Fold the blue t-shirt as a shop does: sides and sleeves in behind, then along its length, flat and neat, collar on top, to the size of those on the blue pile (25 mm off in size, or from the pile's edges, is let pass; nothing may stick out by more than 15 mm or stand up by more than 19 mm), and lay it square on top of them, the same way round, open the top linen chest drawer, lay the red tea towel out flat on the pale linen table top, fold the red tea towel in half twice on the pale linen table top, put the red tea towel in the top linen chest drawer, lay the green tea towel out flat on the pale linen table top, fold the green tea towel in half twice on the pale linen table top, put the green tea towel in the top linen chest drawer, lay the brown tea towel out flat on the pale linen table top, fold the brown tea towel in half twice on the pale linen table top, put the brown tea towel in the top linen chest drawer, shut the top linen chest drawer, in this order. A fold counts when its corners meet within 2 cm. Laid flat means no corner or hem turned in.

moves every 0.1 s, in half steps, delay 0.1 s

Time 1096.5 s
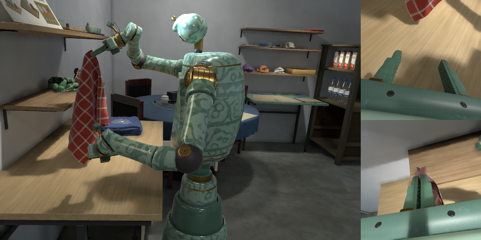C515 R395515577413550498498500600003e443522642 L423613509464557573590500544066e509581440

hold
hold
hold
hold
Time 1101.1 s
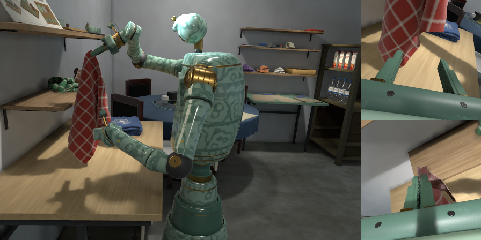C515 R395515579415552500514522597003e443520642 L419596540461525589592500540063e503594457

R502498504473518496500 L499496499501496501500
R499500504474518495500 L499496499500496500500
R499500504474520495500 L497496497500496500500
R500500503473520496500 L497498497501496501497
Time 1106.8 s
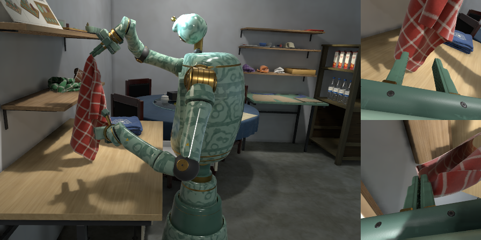C515 R394516583423564498564577502003e446513647 L416593537446520582584500555043e508597459

hold
hold
hold
hold
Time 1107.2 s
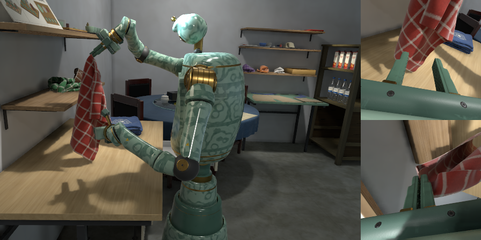C515 R394516583423564498564577502003e446513647 L416593537446520582584500555043e508597459

hold
hold
hold
hold
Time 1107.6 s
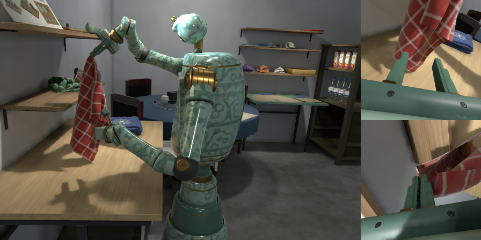C515 R394516583423564498564577502003e446513647 L416593537446520582584500555043e508597459

hold
hold
hold
hold
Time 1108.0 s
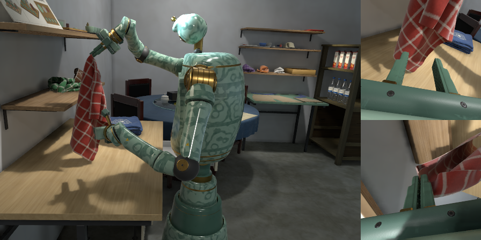C515 R394516583423564498564577502003e446513647 L416593537446520582584500555043e508597459

hold
Le486476468
Le471450437
Le463436429
Le462436439
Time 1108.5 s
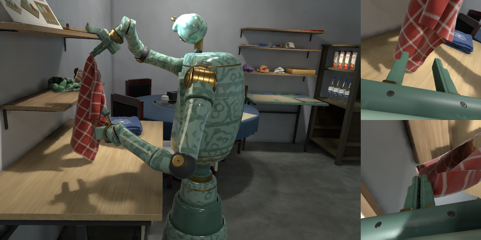C515 R394516583423564498564577502003e446513647 L416593537446520582584500555043e503589449

L500498500e459434447
Re497506497 Le459436456
Le462438464
Le465446473
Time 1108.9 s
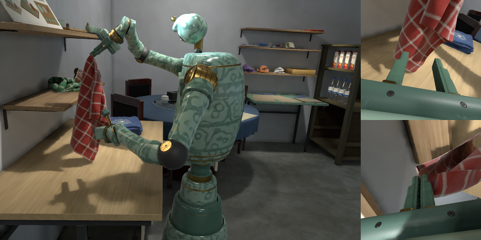C515 R394516583423564498564577502003e446514647 L416593537446520582584500555043e495576440

Le471454481
Le477464486
Le483474492
Le487482493
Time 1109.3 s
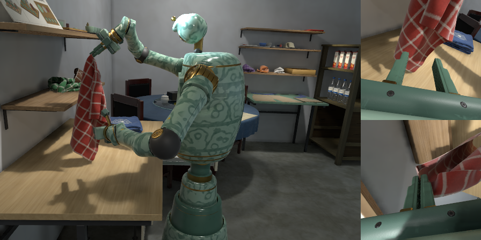C515 R394516583423564498564577502003e446514647 L416593537446520582584500555043e490568437

Le490486496
hold
L503498506500498500500e500504503
L506490520500490500500
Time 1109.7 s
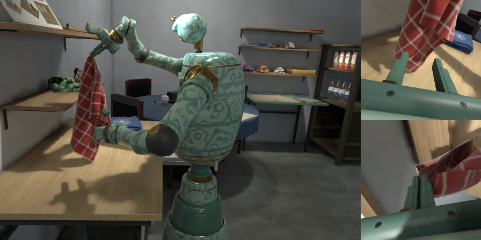C515 R394516583423564498564577502003e446514647 L417593537446520582583500555043e489567437

L506482531500480500500
L505482530500474500500
L502482527501472501500
L501482528501472501500
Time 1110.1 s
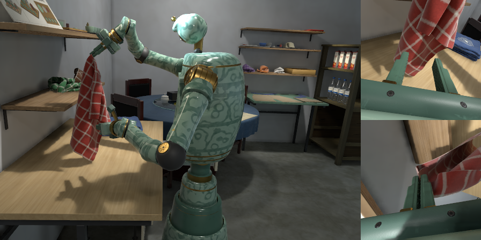C515 R394516583423564498564577502003e446514647 L417589544434520572574500568043e498586448

L502482530501472501500
L502482530500472500500
L499484530500472500500
L498484528501472501500
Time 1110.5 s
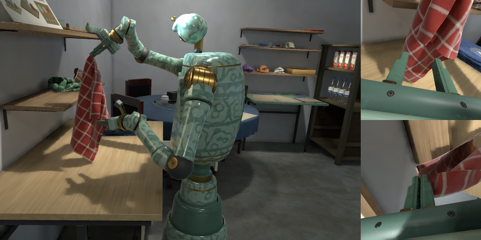C515 R394516583423564499564577502003e446514647 L417586550421519558559500581043e505600467

L496484527501474501500
L498486528500474500500
L498486528500476500500
L498486526501476501500
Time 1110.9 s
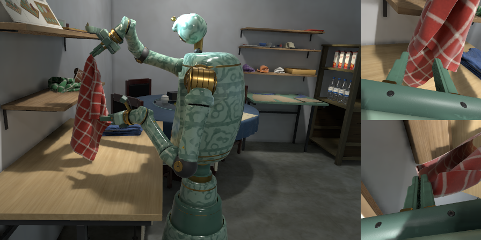C515 R394516583423564498564577502003e446514647 L416583555411518542543500590043e510607488

L496486524501474501500
L498488526500474500500
L498488523500478500500e510498570
L499492513499486501500e502498535
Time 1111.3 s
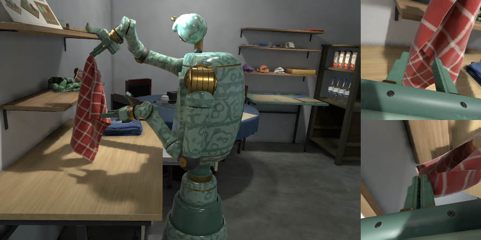C515 R394516583423564498564577502003e446514647 L415580560405518525526500597043e514608507

hold
hold
hold
hold
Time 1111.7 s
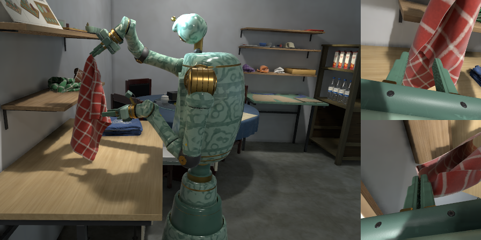C515 R394516583423564498564577502003e446514647 L415580561404517523524500597043e514608508

hold
hold
hold
L494502492492502503500
L488504486483504503500
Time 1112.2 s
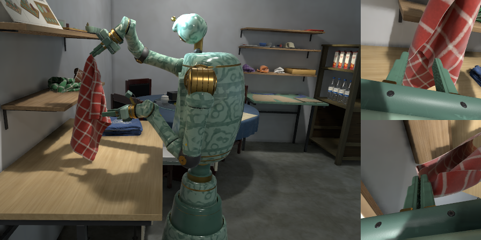C515 R394516583423564498564577502003e446514647 L415580561404517523524501597043e513608507

L483506483479504505500
L481506488478504506500
L483506492478504506500
L483504495479504505500
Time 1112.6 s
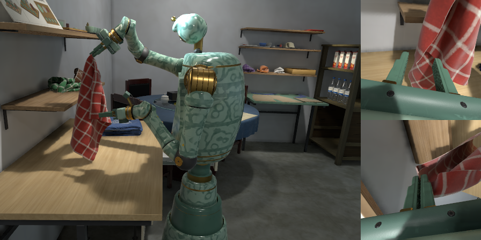C515 R394516583423564498564577502003e446514647 L411581558404517524526517595043e508608501

L482504496
L482504499496500502497
L482504502
L482502505
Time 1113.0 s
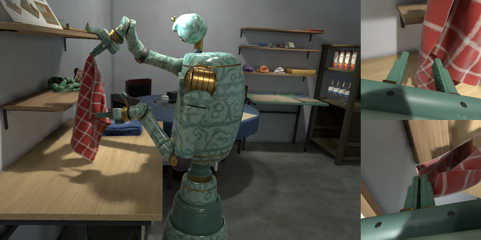C515 R394516583423564498564577502003e446514647 L407582557404517523527525593040e504607500

L479500508
L480502509
L489502506
hold
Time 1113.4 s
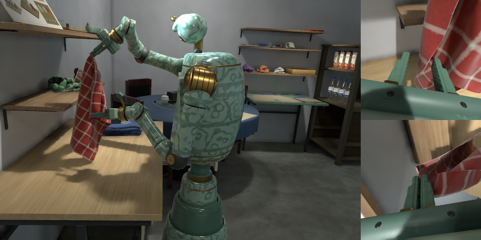C515 R394516583423564498564577502003e446514647 L403583559404517523527525593040e501607501

hold
L501498499500500500490
hold
hold
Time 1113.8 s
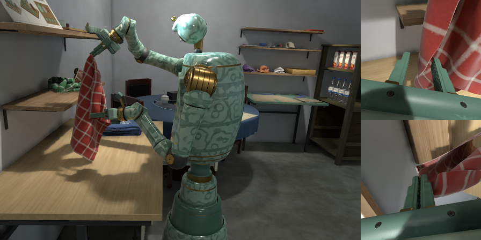C515 R394516583423564498564577502003e446514647 L403583559404517523527525593030e501607501

hold
L501498501500500500490
hold
L500500500
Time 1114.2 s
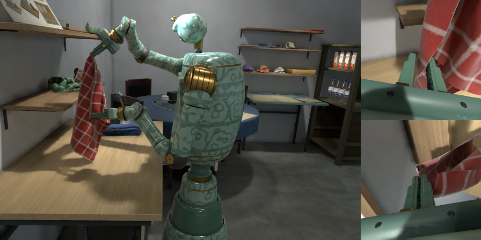C515 R394516583423564498564577502003e446514647 L403583559404517523527525593020e501607502

L500500500500500500490
hold
L500500500500500500490
L500500500
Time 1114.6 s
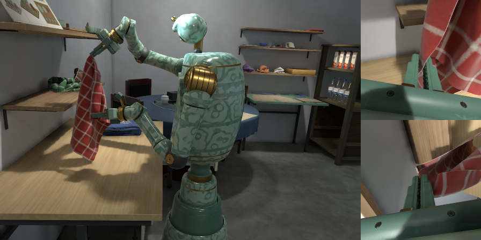C515 R394516583423564498564577502003e446514647 L403583559404517523527525593002e501607502

hold
L503496500
hold
hold
hold
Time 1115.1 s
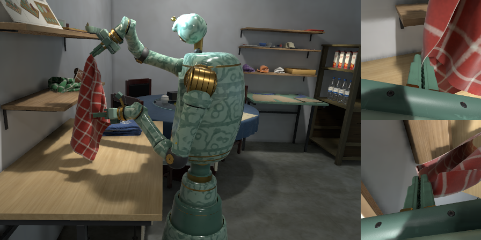C515 R394516583423564498564577502003e446514647 L403583559404517523527525593002e501607502

hold
L500496497497500500500e493498490
R501500501 L500490483489502497500
R500502503 L499482472480502495500
R500504503499500501500 L498476465476502494500
